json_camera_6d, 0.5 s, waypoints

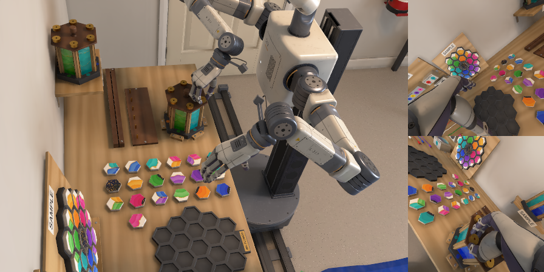R -4 -138 1522, -10 67 74, -82 36 -44, 18, tips 16 30 124, 23 62 125, 6 64 125, -10 42 56, -22 41 51. L 58 90 1130, -11 66 74, 97 -8 22, 96, tips 15 12 123, 21 -106 124, 4 -106 125, -13 -107 122, -28 -104 102. Base. Camera 1197, 11 -66 -74
{"right": {"position": [-0.004, -0.138, 1.522], "rotation": [0.559, 0.649, -0.516, -0.823, 0.361, -0.439], "gripper": 0.018, "thumb": [0.016, 0.030, 0.124], "index": [0.023, 0.062, 0.125], "middle": [0.006, 0.064, 0.125], "ring": [-0.010, 0.042, 0.056], "little": [-0.022, 0.041, 0.051]}, "left": {"position": [0.058, 0.090, 1.130], "rotation": [-0.205, -0.742, 0.638, 0.973, -0.084, 0.215], "gripper": 0.096, "thumb": [0.015, 0.012, 0.123], "index": [0.021, -0.106, 0.124], "middle": [0.004, -0.106, 0.125], "ring": [-0.013, -0.107, 0.122], "little": [-0.028, -0.104, 0.102]}, "base": [0.000, 0.000, 0.000]}

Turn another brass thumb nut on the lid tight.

{"right": {"position": [-0.004, -0.138, 1.522], "rotation": [-0.533, 0.588, -0.608, -0.840, -0.458, 0.293], "gripper": 0.003, "thumb": [0.018, 0.038, 0.122], "index": [0.023, 0.058, 0.124], "middle": [0.006, 0.060, 0.124], "ring": [-0.010, 0.042, 0.056], "little": [-0.021, 0.041, 0.051]}, "left": {"position": [0.059, 0.090, 1.130], "rotation": [-0.205, -0.743, 0.637, 0.973, -0.083, 0.216], "gripper": 0.096, "thumb": [0.015, 0.012, 0.123], "index": [0.021, -0.106, 0.124], "middle": [0.004, -0.106, 0.125], "ring": [-0.013, -0.107, 0.122], "little": [-0.028, -0.104, 0.102]}, "base": [0.000, 0.000, 0.000]}
